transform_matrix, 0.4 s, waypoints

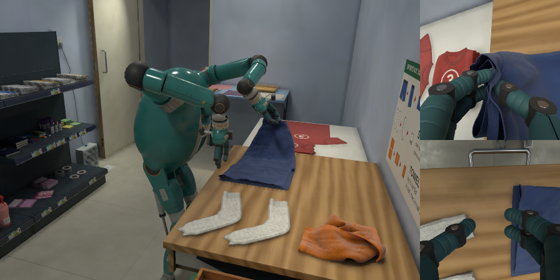R 332 -438 978, 0 18 -98, 1 98 18, 34, tips 0 -26 145, 12 25 146, -12 25 146. L 493 -11 1039, 63 33 -70, 0 -91 -42, 0, tips 0 8 146, 12 -4 146, -12 -6 147. Base. Camera 616 -1598 1476, -26 91 -33, 96 28 3
right matrix: -1.000 0.005 0.001 0.332 0.006 0.984 0.176 -0.438 0.000 0.176 -0.984 0.978; gripper: 0.034; thumb: 0.000 -0.026 0.145; index: 0.012 0.025 0.146; middle: -0.012 0.025 0.146
left matrix: 0.774 0.000 0.633 0.493 -0.268 -0.906 0.328 -0.011 0.573 -0.424 -0.701 1.039; gripper: 0.000; thumb: 0.000 0.008 0.146; index: 0.012 -0.004 0.146; middle: -0.012 -0.006 0.147
base: 0.000 0.000 0.000

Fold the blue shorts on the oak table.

right matrix: -1.000 0.006 0.001 0.332 0.006 0.984 0.178 -0.439 0.000 0.178 -0.984 0.977; gripper: 0.033
left matrix: 0.774 0.001 0.633 0.492 -0.269 -0.905 0.330 -0.013 0.573 -0.426 -0.700 1.039; thumb: 0.000 -0.018 0.130; index: 0.012 0.015 0.136; middle: -0.012 0.016 0.136
base: -0.001 -0.050 0.000
